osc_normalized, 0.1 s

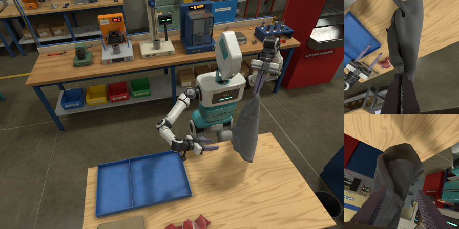R 477 -235 356, -11 89 -44, -96 -22 -19, 65. L 442 -7 661, 41 -35 -84, 50 86 -11, 4. Base. Camera 1170 -635 1386, -69 16 -70, 27 96 -4

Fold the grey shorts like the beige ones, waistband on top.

[0.009, -0.003, 0.000, 0.007, 0.086, -0.024, -0.01, -0.009, -0.009, -0.003, 0.005, -0.004, -0.016, 0.95, 0.000, 0.000, 0.000]
